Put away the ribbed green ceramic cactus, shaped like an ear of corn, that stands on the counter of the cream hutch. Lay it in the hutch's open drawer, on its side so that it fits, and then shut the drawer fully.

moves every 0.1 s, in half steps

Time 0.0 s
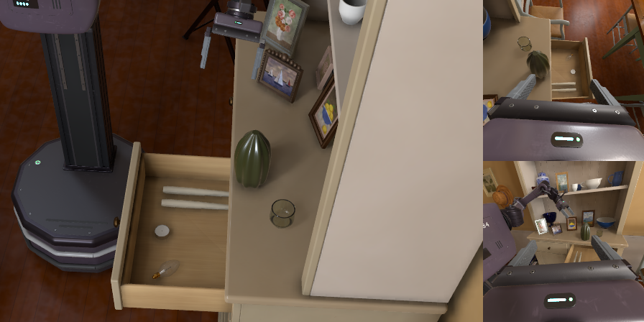C549 R382757536596507529529502404110e282776584 L508778559483574435402490515110e507750675

R497498503 L497498503
L509516503496496499500
L528544503489490496500
L542564501481486494500
L547572499477482492500
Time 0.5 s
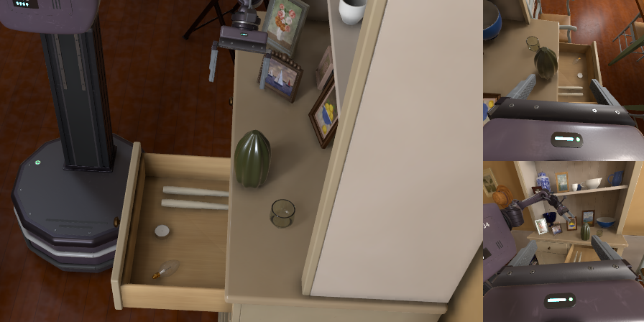C549 R381757536596507529529502404110e282776584 L513787559489569429401494509110e504754680

L547574493475480492500
L544574487475480492500e482546521
L534568480481486494500
L524556472491492497500
L512538477
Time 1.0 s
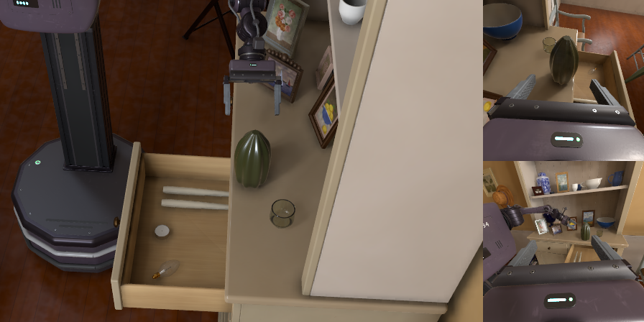C549 R382757536596507529529502404110e282776584 L524808553503556417400500496110e501763684

L504514489
hold
hold
hold
hold
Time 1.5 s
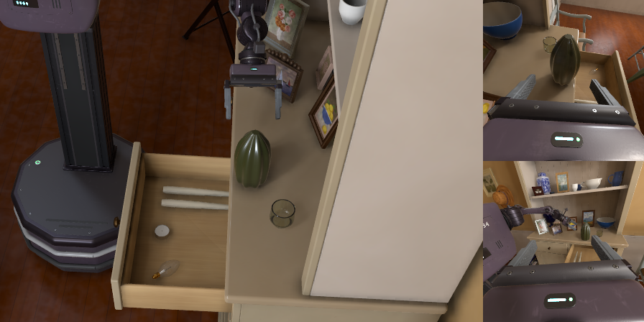C549 R381757536596507529529502404110e282776585 L525808552504556417400500495110e502763683

R499500502
L497496503
hold
hold
hold
hold
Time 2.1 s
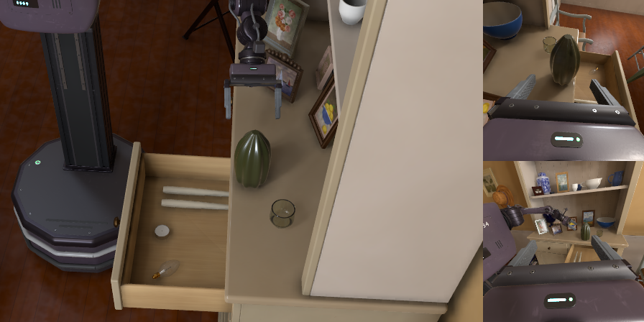C549 R382757536596507529529502404110e282776585 L525808552504556417400500495110e502763683

L499514478
L500528456
L500536443e537514445
Re501500498 L499540441
L498538444e535504440
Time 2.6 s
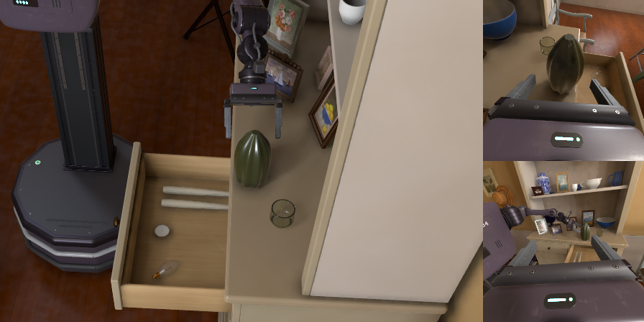C549 R382757536596507529529502404110e282776585 L525816540503556417400500496110e509766672

L499534451e531496439
L499526458
L499522466498500499460
L499514478498500499460
L499506491500500500460
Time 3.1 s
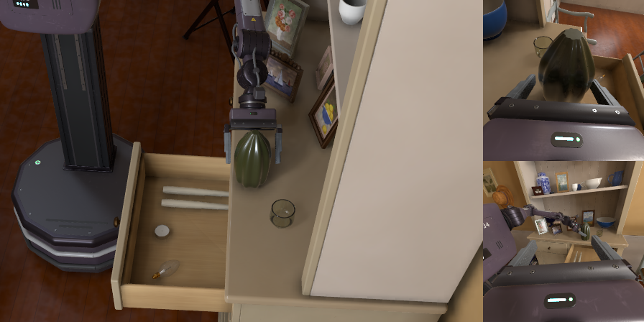C549 R382757536596507529529502404110e282776585 L525824529503556417400500496110e515765660

hold
L497498501
hold
hold
hold
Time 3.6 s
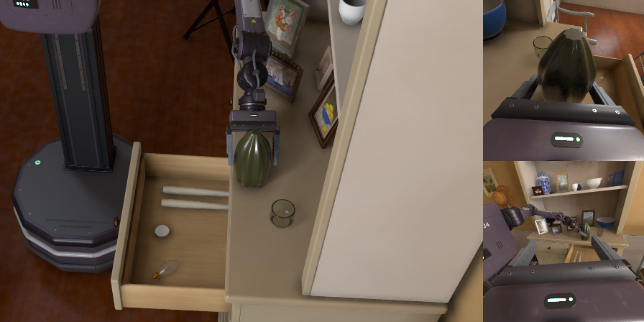C549 R382757536596507529529502404110e282776585 L525824529503556417400500496091e515765659

L499496502500500500460
L499496504501500498460
L499496504500500500490
L499496502500500500490
L499496502500500500490
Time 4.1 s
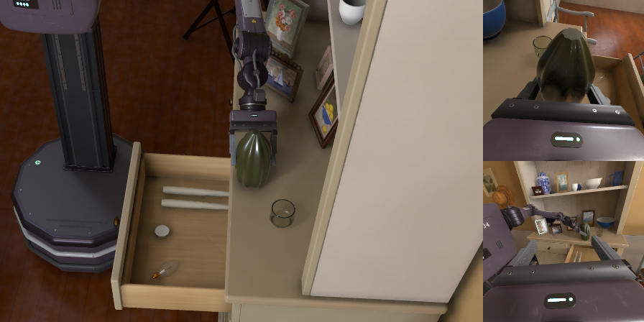C549 R382757536596507529529502404110e282776585 L525824529503556417400500496085e515765659

L495492503
L481468506501502498500
L463444509502504494500
L448446504506512487500
L441464493512522483500
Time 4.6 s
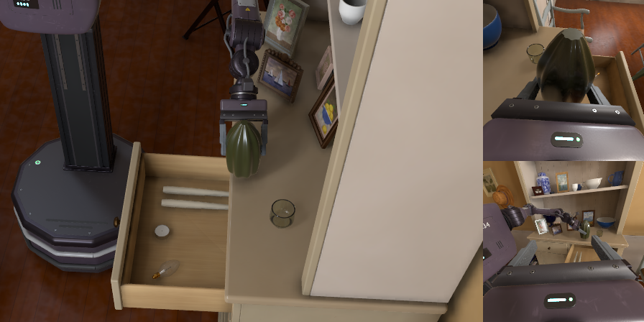C549 R382757536596507529529502404110e282776585 L517816529502560420400506503085e515764661

L444482483515526480500e515498456
L452496480517524480500
L458500482515524480500
L457502483515526480500
L454502485515524480500
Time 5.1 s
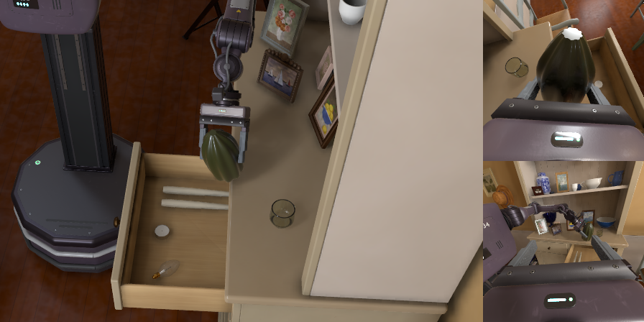C549 R382757536596507529529502404110e282776585 L505816524496572431407522529085e518762648

L455502483515524480500
L457504483515524480500
L460508482515524480500
L461514485517524480500
L463516485517524480500
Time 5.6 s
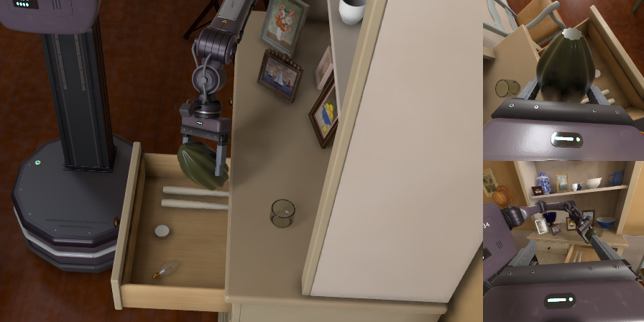C549 R382757536596507529529502404110e282776585 L494820518497583444422533553085e520760630

L465522486515524480500
L468528487515524480500
L473532491515524480500
L479534493515524480500
L485538495515524480500
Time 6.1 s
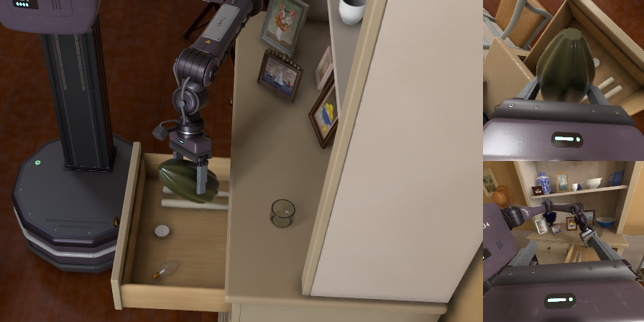C549 R382757536596507529529502404110e282776585 L487829514502591458444536575085e517759613

L489540496515526480500
L492542499517524480500
L496542501517524480500e477498444
L497542501515524480500
L499540502515524480500
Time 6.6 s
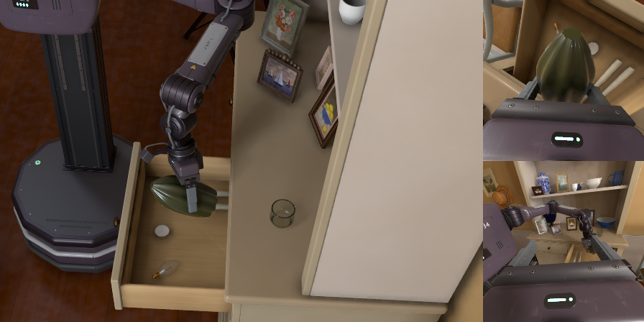C549 R382757536596507529529502404110e282776585 L486841513510595470467531589085e511760599

L503542505515524480500
L505542504515524480500
L507554504515524480500
L509564503515522482500
L509566503508514488500
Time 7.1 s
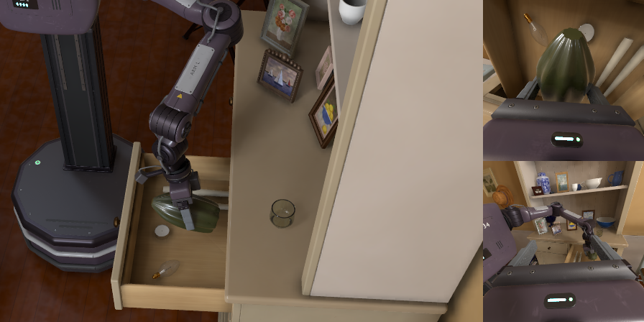C549 R382757536596507529529502404110e282776585 L489859514524595482496520598085e504763588

L509558505
L504534506
L501506504500500500500
hold
hold
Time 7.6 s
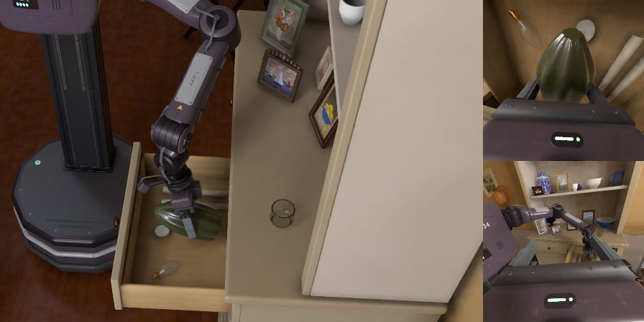C549 R382757536596507529529502404110e282776585 L490866514524595482497519598085e502767587

hold
L497496501
L508504503500500494500
L527516503499500483500
L544524502498500474500
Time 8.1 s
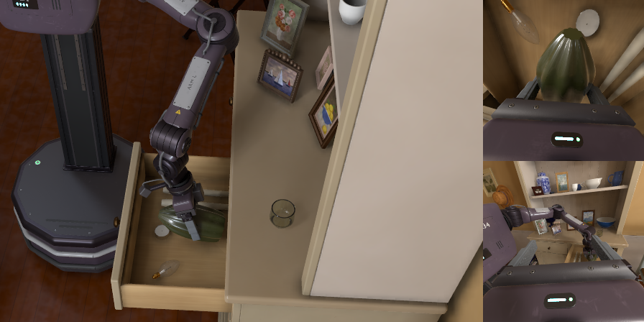C549 R382757536596507529529502404110e282776585 L494869514532593482498520598085e501768585

L551524500498500468500
L549520499498500468500
L544518502498500470500
L531518502499500478500
L514518503500500487500
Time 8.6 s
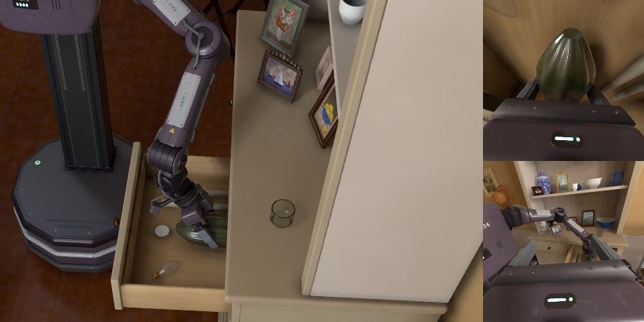C549 R382757536596507529529502404110e282776585 L506876513554582481503520598085e495772580

L503512503
L499504504
hold
hold
hold
L499502502500500500521
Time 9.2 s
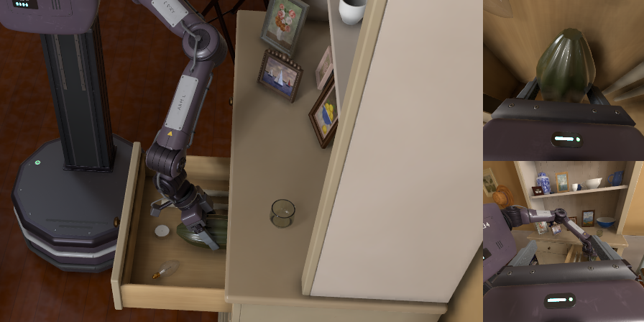C549 R381757536596507529529502404110e282776585 L506877513556581481504521598085e494774579

hold
hold
hold
hold
hold
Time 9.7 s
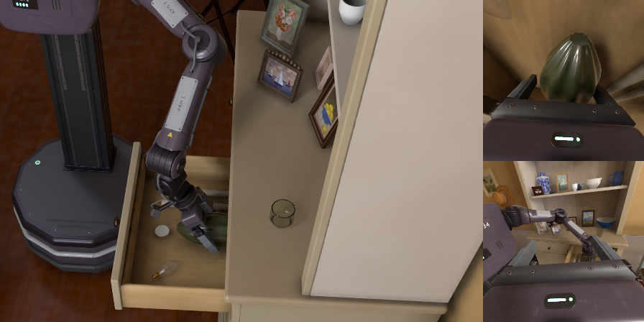C549 R382757536596507529529502404110e282776585 L506878513556581481504521598106e494774579

L493480508
L483448513
L475422517500500500460
L473406518500500500460
L473398512497498501460e516458510
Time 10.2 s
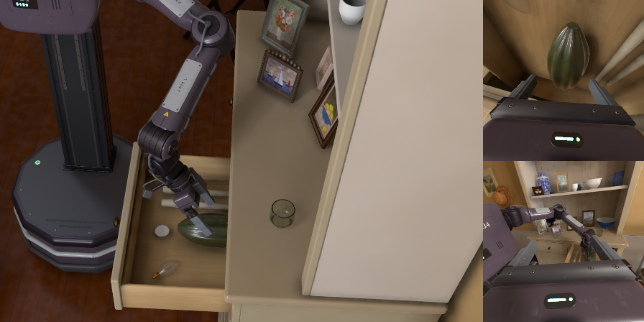C549 R382757536596507529529502404110e282776585 L500860516555581480504521598101e498767582

L477394505491496501500e510450508
L468400500485494501460e501438498
Re504498495 L450412498480492504460e487434489
L427434492477492505460e467440472
L408462490477492505460e445450456
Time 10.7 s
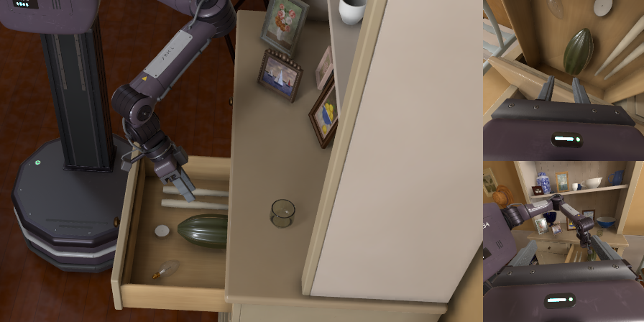C549 R382757536596507529529502404110e282776585 L487838515554579469497538592029e498751582

L395480486475490504464e426458444
L394496490475490504500e414470442
L394500490475492504500e405474445
L394500490475492504500e399484449
L394500490475490506500e388482456
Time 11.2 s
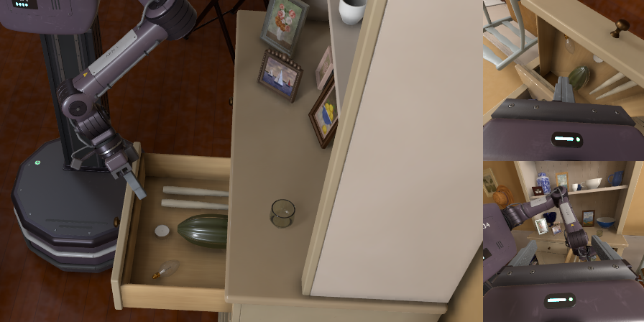C549 R381757536596507529529502404110e282776585 L458837511554572456488558580000e475742568

L396502490475490506500e379486464
L396504488475492506500e374496473
L398512489475492504500e374512481
L418532487475492504500
L448564487475492506500
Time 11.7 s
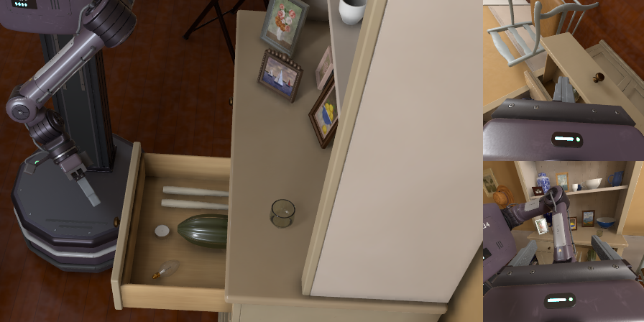C549 R381757536596507529529502404110e282776585 L432842507555562445479575563000e443743561

L485588489477492505500
L517594493484494505500
Re504498495 L539580496491498503500e508570496
L549558499496500501500e526548498
L540534501e528530499
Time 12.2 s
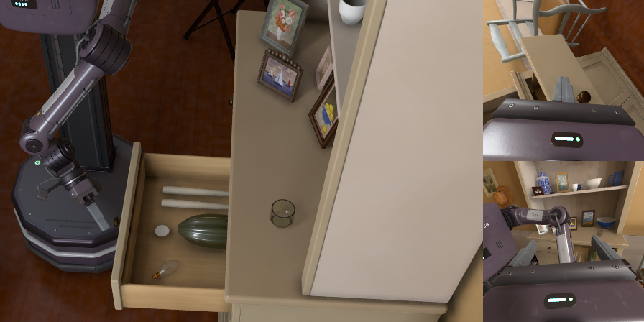C549 R381757536596507529529502404110e282776585 L438863505556557440475581554000e439762559

L521514501
hold
hold
hold
hold
hold
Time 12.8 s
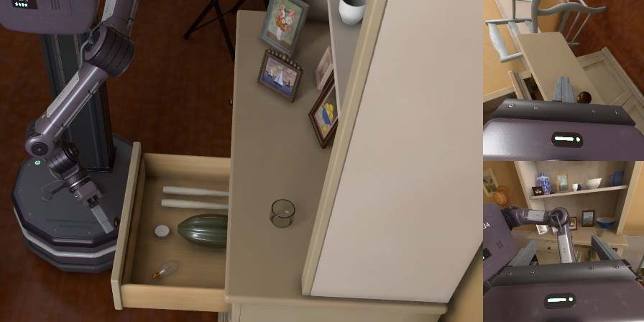C549 R381757536596507529529502404110e282777585 L439864505556557440475580554000e441764559

L505498504
hold
hold
hold
L515500501e519508500
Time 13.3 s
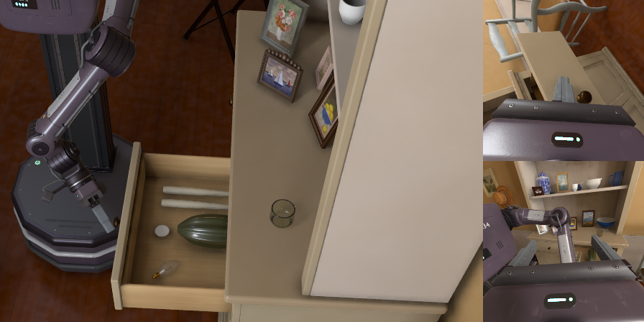C549 R381757536596507529529502404110e282777585 L440864505556558440475580554000e441764559

L527500501e534510501
L535498501503498499500e534506501
L535498501505498497500e534504501
L549498499508498494500e544506502
L568498499511496491500e545506505
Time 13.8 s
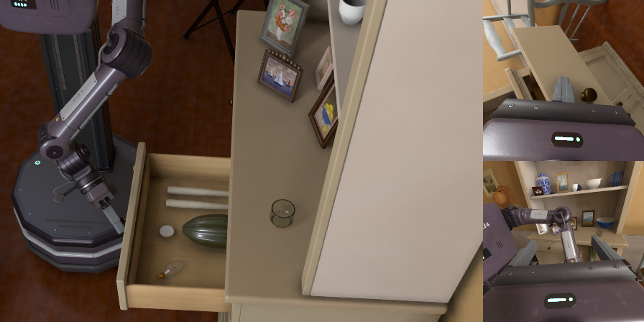C549 R380757536596507529528502404110e282777585 L448864505557559443476578558000e451765559

L585498497515496488500e552506507
L598498497517494487500e550504508
L605498495520494485500e553508511
L603496495522494484500e540510511
L603496495522494484500e538514513
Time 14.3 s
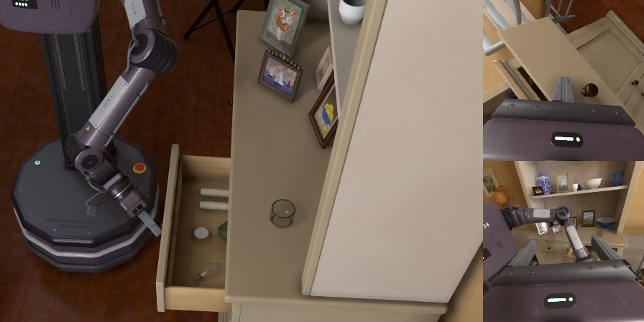C549 R381757536596507529529502404110e282776585 L472865504567561458482568571000e465766562

L603496495520494484500e532520513
L603496495520494484500e528518511
L603496495520494484500e523524512
L604496493520496484500e520522511
L603496495517496487500e516520510
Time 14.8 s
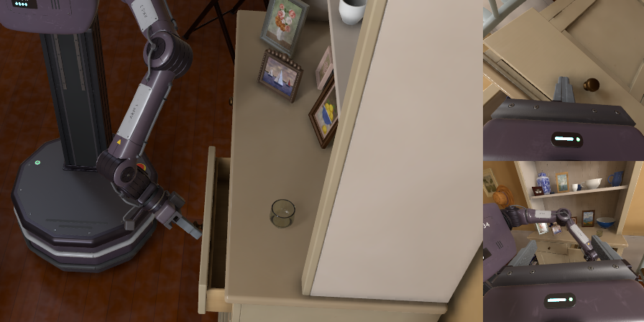C549 R381757536596507529529502404110e282776585 L497865504576559473486555582000e473771566

L593496493511498491500e525518515
L582498496e528514516
L569498496e527510515
L556498498499500497500
L541498497
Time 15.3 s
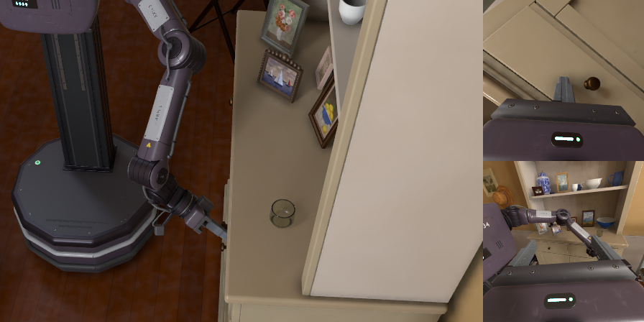C549 R381757536596507529529502404110e282776585 L514864503578558476487552584000e481773570

L532496498
L500502500500500500510
L501502503500500500505
hold
hold
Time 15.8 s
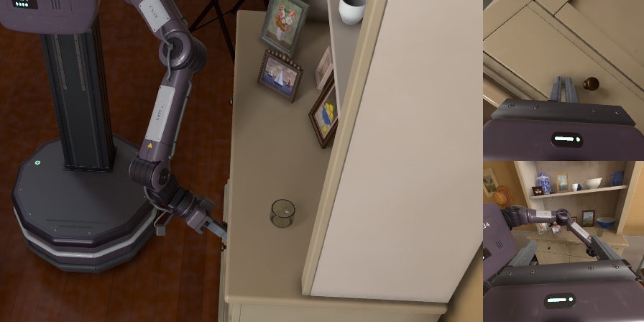C549 R381757536596507529529502404110e282776585 L514865503578558476487552584001e481773570

hold
L470498502
L437496504500500500540
L416492506500500500540
L411484506500500500540
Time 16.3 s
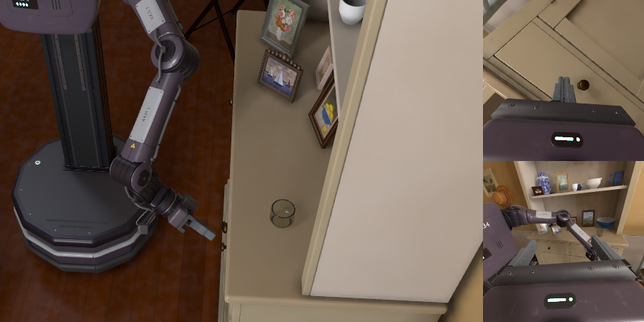C549 R382757536596507529529502404110e282776585 L501864503578558476487552584001e477773568

L411474506500500500540
L418468506500500500540e450492479
L425468504500500500540e435470474
L437470504500500500540e429458474
L465480503500500500540e449472483
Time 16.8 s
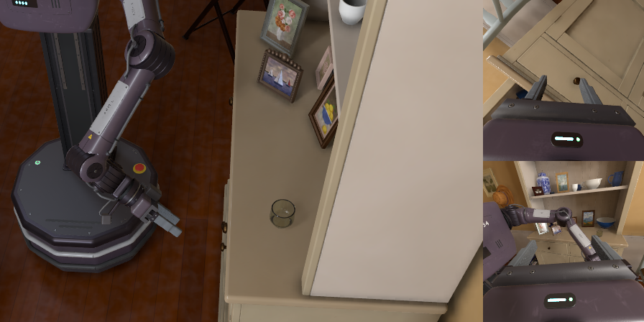C549 R381757536596507529529502404110e282776585 L481856504578558475488552584073e463767562

L491492503500498500540
L503498503500498500530
L503498503500500500500
L503500503
hold
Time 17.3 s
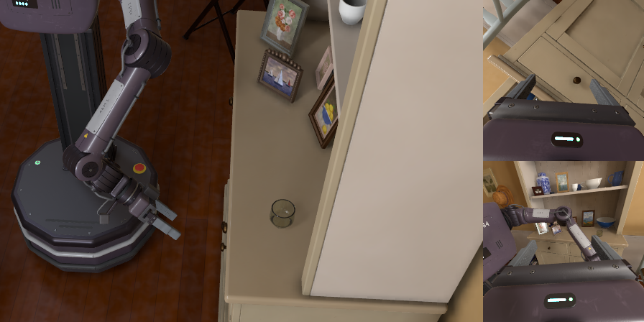C549 R381757536596507529529502404110e282776585 L481856504578558476487552584110e461766561

hold
hold
hold
hold
hold
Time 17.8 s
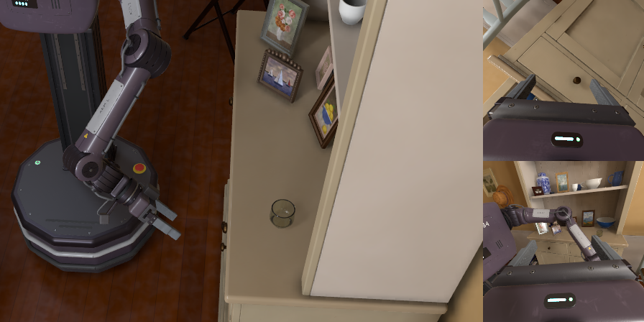C549 R381757536596507529529502404110e282776585 L481856504578558476487552584110e461766561

hold
hold
hold
hold
hold
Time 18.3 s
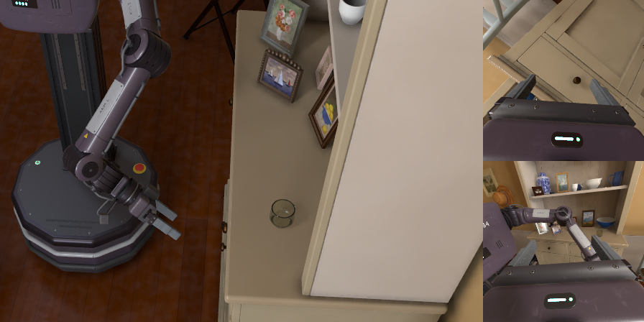C549 R381757536596507529529502404110e282776585 L481856504578558476487552584110e461766561

done
